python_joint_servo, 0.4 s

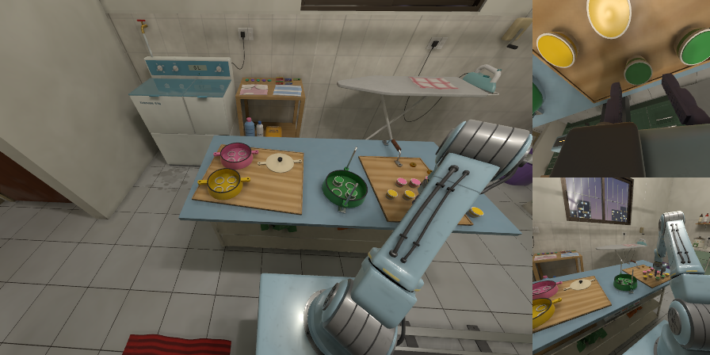R joints 39 45 -11 89 -3 55 -53, 459 -409 69, 0 1 -100, -27 -96 0, 51. Torso joints 467. Base. Camera 19 188 674, 67 3 -74, 4 -100 0
arm.servo_j([0.672, 0.792, -0.201, 1.558, -0.057, 0.955, -0.926])
arm.gripper.move(0.051)
torso.move(0.467)
base.move(0.000, 0.000, 0.000)

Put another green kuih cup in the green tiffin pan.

arm.servo_j([0.673, 0.799, -0.202, 1.559, -0.052, 0.942, -0.919])
